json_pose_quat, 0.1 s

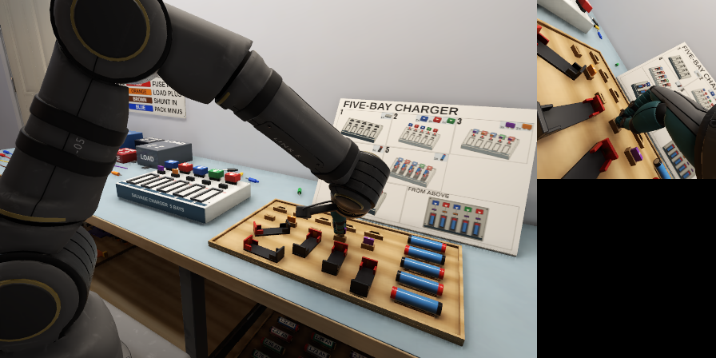R 481 -196 853, 28 2 -96, 88 39 27, 0, tips 10 38 103, 18 38 104, 4 48 106. Base. Camera -40 -338 1130, 82 48 -32, 51 -86 3
{"arm": {"position": [0.481, -0.196, 0.853], "rotation": [0.112, 0.547, 0.825, 0.088], "gripper": 0.000, "thumb": [0.010, 0.038, 0.103], "index": [0.018, 0.038, 0.104], "middle": [0.004, 0.048, 0.106]}, "base": [0.000, 0.000, 0.000]}

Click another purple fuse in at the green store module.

{"arm": {"position": [0.482, -0.196, 0.854], "rotation": [0.110, 0.547, 0.825, 0.088], "thumb": [0.014, 0.052, 0.098], "index": [0.016, 0.029, 0.099], "middle": [0.004, 0.039, 0.102]}}
